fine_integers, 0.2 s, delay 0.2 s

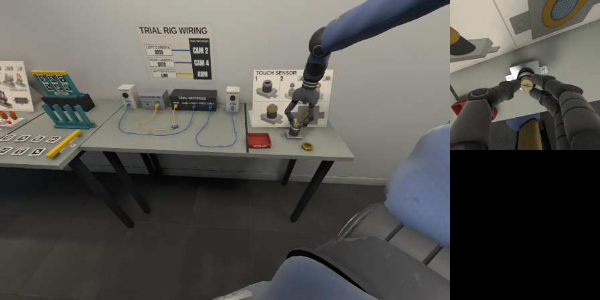R 619 -669 86, 1 0 -100, -74 -67 -1, 17, tips 0 -20 177, 15 20 178, -15 20 178. Base. Camera 130 -44 548, 67 -31 -68, -43 -90 0
61886,-66903,8639,-28680,12651,-120,1720,0,-1972,17685,1517,2020,17829,-1517,1978,17830,0,0,0

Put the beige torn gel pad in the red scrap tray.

61959,-66440,9851,-28729,12525,-96,243,0,-1314,17457,1517,1533,17614,-1517,1475,17703,1,-4,-6
